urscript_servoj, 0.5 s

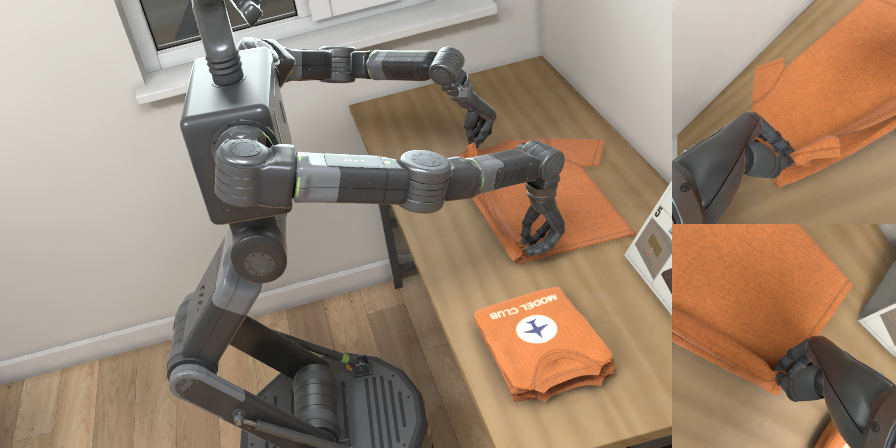R joints 73 0 -96 31 -94 73 -155, 542 -54 34, -61 -8 -79, 78 10 -62, 0, tips 18 49 121, 24 60 126, 4 53 124, -12 51 122, -28 52 109. L joints 49 48 -52 93 49 -79 42, 501 292 100, -28 -3 -96, -95 -11 28, 0, tips 15 -40 124, 22 -50 126, 8 -50 126, -12 -47 122, -28 -49 109. Torso joints 329. Base. Camera 260 -1409 1174, -7 80 -59, 98 -5 -19
servoj([1.2808, -0.0017, -1.6767, 0.5357, -1.6338, 1.2712, -2.7026]) # right
rq_move(255) # right
set_thumb([0.018, 0.049, 0.121]) # right
set_index([0.024, 0.060, 0.126]) # right
set_middle([0.004, 0.053, 0.124]) # right
set_ring([-0.012, 0.051, 0.122]) # right
set_little([-0.028, 0.052, 0.109]) # right
servoj([0.8482, 0.8418, -0.9133, 1.6235, 0.8633, -1.3760, 0.7372]) # left
rq_move(255) # left
set_thumb([0.015, -0.040, 0.124]) # left
set_index([0.022, -0.050, 0.126]) # left
set_middle([0.008, -0.050, 0.126]) # left
set_ring([-0.012, -0.047, 0.122]) # left
set_little([-0.028, -0.049, 0.109]) # left
set_torso([0.329])
set_base([0.000, 0.000, 0.0000])

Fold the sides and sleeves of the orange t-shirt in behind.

servoj([1.2813, -0.0004, -1.6770, 0.5389, -1.6340, 1.2717, -2.7007]) # right
set_thumb([0.019, 0.072, 0.107]) # right
set_index([0.020, 0.038, 0.117]) # right
set_middle([0.004, 0.046, 0.120]) # right
servoj([0.9577, 0.6366, -0.9457, 1.1672, 0.9266, -1.3649, 0.5044]) # left
set_thumb([0.020, -0.076, 0.105]) # left
set_index([0.018, -0.028, 0.115]) # left
set_middle([0.005, -0.039, 0.120]) # left
set_little([-0.028, -0.050, 0.109]) # left
